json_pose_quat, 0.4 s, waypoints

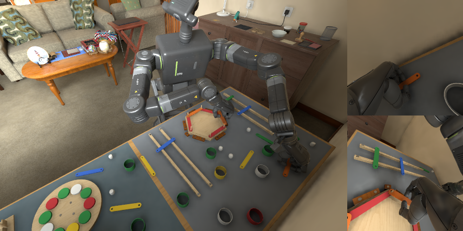R 455 66 34, 3 -1 -100, 21 98 0, 4, tips 18 32 107, 19 59 108, 6 44 64, -10 42 58, -21 41 53. L 766 197 -4, 0 0 -100, -83 -55 0, 4, tips 18 -33 106, 19 -60 107, 7 -45 64, -10 -42 58, -22 -41 52. Base. Camera 940 -333 637, -68 20 -70, 31 95 -3
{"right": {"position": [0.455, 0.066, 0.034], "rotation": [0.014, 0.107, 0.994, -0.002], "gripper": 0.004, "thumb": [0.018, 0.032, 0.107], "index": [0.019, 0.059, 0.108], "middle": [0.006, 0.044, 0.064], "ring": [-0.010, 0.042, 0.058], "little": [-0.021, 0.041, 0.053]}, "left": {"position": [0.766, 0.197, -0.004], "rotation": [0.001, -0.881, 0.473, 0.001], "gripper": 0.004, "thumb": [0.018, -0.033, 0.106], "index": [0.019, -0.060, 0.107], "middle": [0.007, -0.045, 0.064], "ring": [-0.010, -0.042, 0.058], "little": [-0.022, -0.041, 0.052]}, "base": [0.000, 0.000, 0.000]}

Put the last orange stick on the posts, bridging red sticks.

{"right": {"position": [0.454, 0.066, 0.038], "rotation": [-0.025, 0.108, 0.994, 0.002], "gripper": 0.000, "thumb": [0.017, 0.035, 0.105], "index": [0.019, 0.054, 0.106]}, "left": {"position": [0.766, 0.197, -0.006], "rotation": [0.000, -0.881, 0.473, 0.002], "gripper": 0.000, "thumb": [0.018, -0.035, 0.105], "index": [0.019, -0.056, 0.106], "ring": [-0.010, -0.042, 0.057], "little": [-0.021, -0.041, 0.053]}}
